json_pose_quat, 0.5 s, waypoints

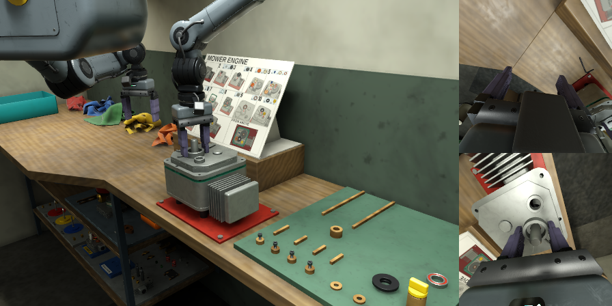R 386 -57 172, 0 1 -100, -74 68 0, 49. L 590 229 193, 0 0 -100, 0 -100 0, 94. Base. Camera -512 -499 521, 88 34 -34, 34 -94 -4
{"right": {"position": [0.386, -0.057, 0.172], "rotation": [0.003, -0.403, 0.915, 0.002], "gripper": 0.049}, "left": {"position": [0.590, 0.229, 0.193], "rotation": [0.000, 1.000, 0.000, 0.000], "gripper": 0.094}, "base": [0.000, 0.000, 0.000]}

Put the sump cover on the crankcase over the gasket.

{"right": {"position": [0.386, -0.057, 0.168], "gripper": 0.039}}
